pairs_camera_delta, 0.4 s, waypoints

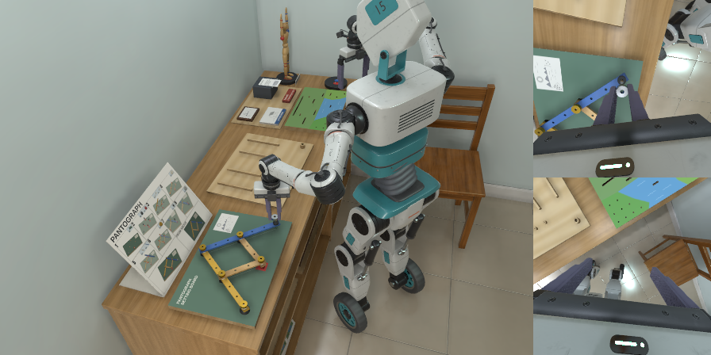R 385 -432 1984, 8 75 66, 84 -41 36, 128. L 31 149 1709, 8 75 66, 100 -3 -8, 23. Base. Camera 1344, -8 -75 -66

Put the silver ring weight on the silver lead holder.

R: position x=+0 y=+0 z=+0 rotation rx=+0.0 ry=-0.1 rz=+0.1 | L: position x=-1 y=-2 z=+0 rotation rx=-0.3 ry=+0.3 rz=+0.2 grip=-5
